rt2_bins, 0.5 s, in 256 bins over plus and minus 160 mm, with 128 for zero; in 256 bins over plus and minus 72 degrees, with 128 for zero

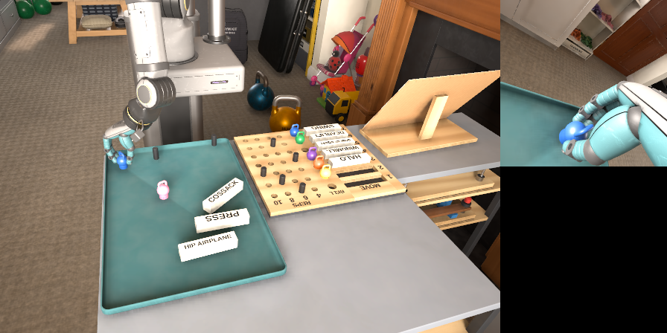R 335 -164 32, -1 0 -100, -53 -85 0, 21, tips 12 22 105, 18 55 106, 4 55 106. Base. Camera 1096 -95 548, -76 26 -60, 29 96 5

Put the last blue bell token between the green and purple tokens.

0 135 192 156 128 128 146 236 128 128 128 128 128 128 128 128 128 128 128 128
